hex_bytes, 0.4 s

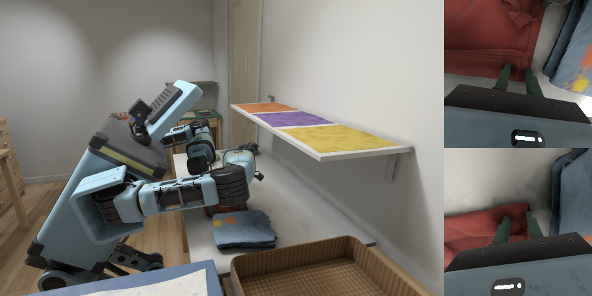R 71 577 923, 6 100 1, 16 0 -99, 34. L -50 578 897, 22 97 4, 17 0 -99, 31. Base. Camera 598, 0 33 95, 100 1 0

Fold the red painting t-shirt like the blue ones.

800805833800800800B1A8077F7823800800800B8D800800800
